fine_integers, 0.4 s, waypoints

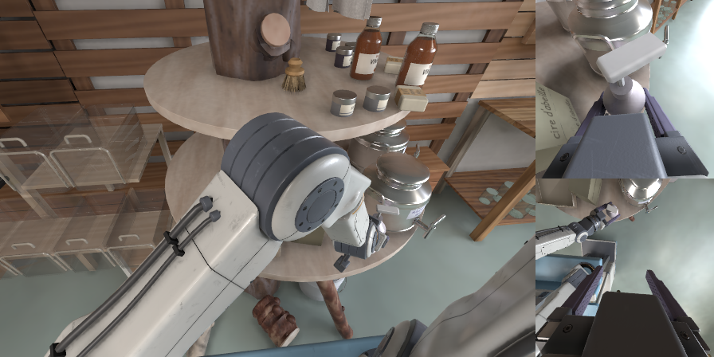R 461 -398 521, 0 0 -100, 0 -100 0, 80. L 625 -324 91, 50 -54 -67, -73 -68 0, 58. Camera 244 -9 637, 75 -8 -66, -10 -99 0
46146,-39828,52150,-31411,-2,8,8000,62502,-32438,9075,23893,-10425,10615,5845

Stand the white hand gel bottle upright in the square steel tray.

46117,-39790,52176,-31417,-1,2,8000,60098,-21784,11203,24327,-9772,10805,5414
